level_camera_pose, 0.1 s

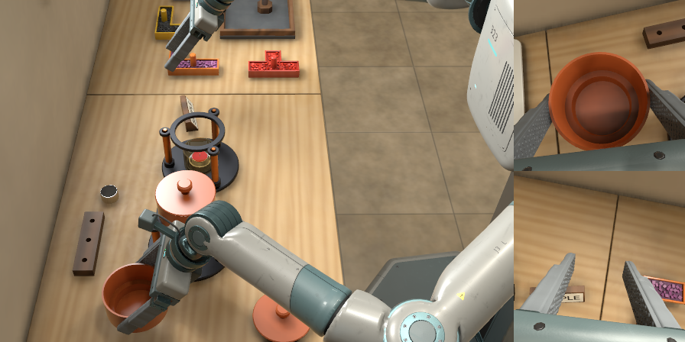R -195 981 1283, -58 82 -3, -5 0 100, 64. L -211 1020 642, -59 81 4, 6 0 100, 112. Base. Camera 1122, 1 73 68, 100 -1 0
R451745571442582497495500600064 L447755410441581504506500600112 B500500500

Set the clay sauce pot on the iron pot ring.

L443741419442581505509500600105
